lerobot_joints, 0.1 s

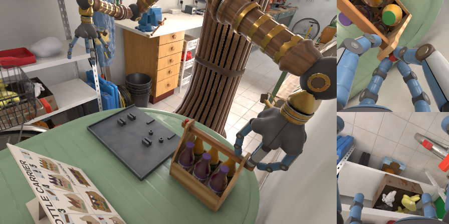R joints 57 46 -73 97 47 -102 39, 695 -331 942, 8 5 -100, 98 -21 7, 195, tips 0 -110 179, 109 0 179, 0 109 179, -109 0 179. L joints 4 84 106 82 -85 -81 -79, 583 668 968, 1 -13 -99, -99 -16 1, 10, tips 0 15 179, 42 0 187, 0 -15 179, -26 -1 178. Torso joints 454. Base. Camera 1031 762 1384, -54 -59 -60, -78 62 10
{"right_j1.pos": 57.3, "right_j2.pos": 46.3, "right_j3.pos": -73.1, "right_j4.pos": 97.5, "right_j5.pos": 47.1, "right_j6.pos": -101.7, "right_j7.pos": 38.5, "right_grip.pos": 100, "right_thumb_x.pos": 0.0, "right_thumb_y.pos": -109.6, "right_thumb_z.pos": 178.9, "right_index_x.pos": 109.4, "right_index_y.pos": 0.0, "right_index_z.pos": 179.0, "right_middle_x.pos": 0.0, "right_middle_y.pos": 109.4, "right_middle_z.pos": 179.0, "right_ring_x.pos": -109.4, "right_ring_y.pos": 0.0, "right_ring_z.pos": 179.0, "left_j1.pos": 4.1, "left_j2.pos": 83.8, "left_j3.pos": 106.0, "left_j4.pos": 82.5, "left_j5.pos": -84.6, "left_j6.pos": -81.0, "left_j7.pos": -78.9, "left_grip.pos": 5, "left_thumb_x.pos": 0.0, "left_thumb_y.pos": 14.9, "left_thumb_z.pos": 178.7, "left_index_x.pos": 41.8, "left_index_y.pos": 0.0, "left_index_z.pos": 187.0, "left_middle_x.pos": -0.1, "left_middle_y.pos": -14.6, "left_middle_z.pos": 179.1, "left_ring_x.pos": -25.9, "left_ring_y.pos": -0.6, "left_ring_z.pos": 178.0, "t1.pos": 453.7, "forward.pos": 0.0, "left.pos": 0.0, "turn_left.pos": 0.0}

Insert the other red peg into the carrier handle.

{"right_j1.pos": 57.3, "right_j2.pos": 46.3, "right_j3.pos": -73.1, "right_j4.pos": 97.5, "right_j5.pos": 47.1, "right_j6.pos": -101.7, "right_j7.pos": 38.5, "right_grip.pos": 100, "right_thumb_x.pos": 0.0, "right_thumb_y.pos": -109.6, "right_thumb_z.pos": 178.9, "right_index_x.pos": 109.4, "right_index_y.pos": 0.0, "right_index_z.pos": 179.0, "right_middle_x.pos": 0.0, "right_middle_y.pos": 109.4, "right_middle_z.pos": 179.0, "right_ring_x.pos": -109.4, "right_ring_y.pos": 0.0, "right_ring_z.pos": 179.0, "left_j1.pos": 4.1, "left_j2.pos": 83.8, "left_j3.pos": 106.0, "left_j4.pos": 82.5, "left_j5.pos": -84.6, "left_j6.pos": -81.0, "left_j7.pos": -78.9, "left_grip.pos": 3, "left_thumb_x.pos": 0.0, "left_thumb_y.pos": 18.9, "left_thumb_z.pos": 178.7, "left_index_x.pos": 44.8, "left_index_y.pos": 0.0, "left_index_z.pos": 187.0, "left_middle_x.pos": -0.1, "left_middle_y.pos": -17.6, "left_middle_z.pos": 180.1, "left_ring_x.pos": -24.9, "left_ring_y.pos": 0.4, "left_ring_z.pos": 179.0, "t1.pos": 453.8, "forward.pos": 0.0, "left.pos": -0.1, "turn_left.pos": 0.0}
